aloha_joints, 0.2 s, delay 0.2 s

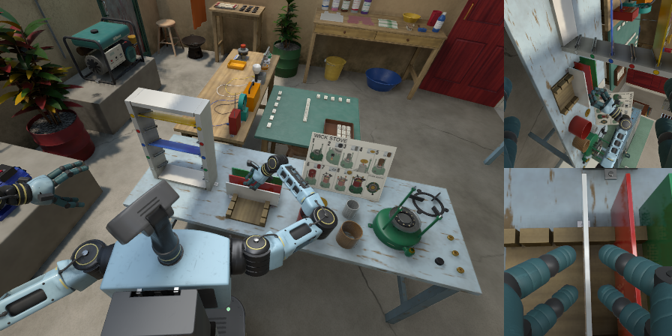R joints 68 66 -66 98 104 -68 44, 524 -239 154, 21 52 -83, 95 -32 4, 16, tips 18 -17 130, 19 16 131, -19 16 131, -19 -16 131. L joints 95 130 -47 129 -33 76 -19, 289 332 438, 65 -53 -55, 48 -28 84, 112, tips 19 66 131, 19 -66 131, -19 -66 131, -19 66 131. Torso joints 629. Base. Camera -252 -185 1098, 68 -5 -73, -4 -100 3
[1.662, 2.261, -0.815, 2.250, -0.574, 1.321, -0.337, 1.00, 0.019, 0.066, 0.131, 0.019, -0.066, 0.131, -0.019, -0.066, 0.131, -0.019, 0.066, 0.131, 1.180, 1.155, -1.149, 1.705, 1.807, -1.195, 0.761, 0.15, 0.018, -0.017, 0.130, 0.019, 0.016, 0.131, -0.019, 0.016, 0.131, -0.019, -0.016, 0.131, 0.629, 0.000, 0.000, 0.000]

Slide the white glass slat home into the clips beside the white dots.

[1.665, 2.266, -0.825, 2.257, -0.576, 1.317, -0.343, 1.00, 0.019, 0.066, 0.131, 0.019, -0.066, 0.131, -0.019, -0.066, 0.131, -0.019, 0.066, 0.131, 1.082, 1.192, -1.180, 1.694, 1.797, -1.082, 0.675, 0.15, 0.018, -0.017, 0.130, 0.019, 0.016, 0.131, -0.019, 0.016, 0.131, -0.019, -0.016, 0.131, 0.631, 0.000, 0.000, 0.000]
